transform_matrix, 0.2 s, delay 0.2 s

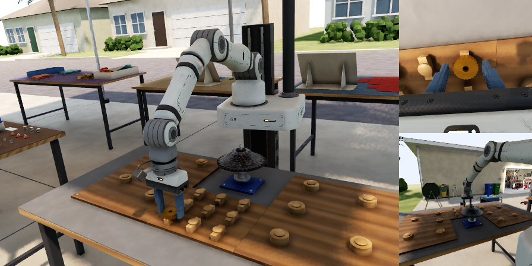R 766 -37 33, 1 0 -100, -20 -98 0, 57. Base. Camera 1446 383 514, -86 -40 -32, -39 92 -9
matrix: 0.980 -0.199 0.006 0.766 -0.199 -0.980 0.003 -0.037 0.005 -0.004 -1.000 0.033; gripper: 0.057
base: 0.000 0.000 0.000

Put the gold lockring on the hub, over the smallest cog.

matrix: 0.980 -0.199 0.006 0.766 -0.199 -0.980 0.003 -0.037 0.005 -0.004 -1.000 0.034; gripper: 0.015
